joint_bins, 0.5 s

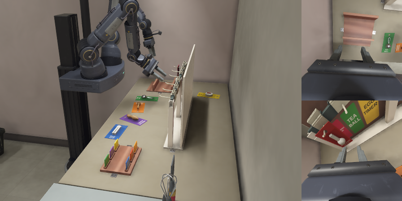R joints -30 52 1 130 41 -56 10, 462 -28 171, 80 6 -60, -27 -85 -45, 33. L joints 12 3 0 136 -37 26 16, 336 281 221, 26 0 -97, 0 -100 0, 59. Torso joints 567. Base. Camera 732 -1627 717, -20 90 -40, 98 21 0

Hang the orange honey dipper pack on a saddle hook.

182 101 141 141 97 184 164 77 128 128 128 128 128 128 128 138 128 128 128 128
